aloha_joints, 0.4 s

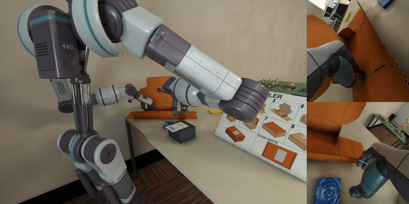R joints 27 53 -52 126 12 -78 73, 499 -212 78, 0 1 -100, 98 -19 0, 68, tips 21 14 153, 30 102 154, 6 102 154. L joints 24 34 -40 107 32 -55 -26, 595 106 23, 33 17 -93, -47 88 0, 0, tips 20 -46 152, 26 -63 152, 6 -63 154. Torso joints 568. Base. Camera -433 -581 481, 82 50 -29, 50 -86 -9
[0.413, 0.598, -0.695, 1.864, 0.562, -0.951, -0.450, 0.00, 0.020, -0.046, 0.152, 0.026, -0.063, 0.152, 0.006, -0.063, 0.154, 0.466, 0.922, -0.906, 2.195, 0.214, -1.368, 1.273, 0.57, 0.021, 0.014, 0.153, 0.030, 0.102, 0.154, 0.006, 0.102, 0.154, 0.568, 0.000, 0.000, 0.000]

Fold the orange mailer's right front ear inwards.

[0.413, 0.592, -0.702, 1.830, 0.561, -0.935, -0.462, 0.00, 0.025, -0.074, 0.140, 0.028, -0.048, 0.146, 0.007, -0.053, 0.149, 0.502, 0.882, -0.944, 2.054, 0.222, -1.230, 1.178, 0.57, 0.021, 0.013, 0.153, 0.030, 0.102, 0.154, 0.006, 0.102, 0.154, 0.567, 0.000, 0.000, 0.000]
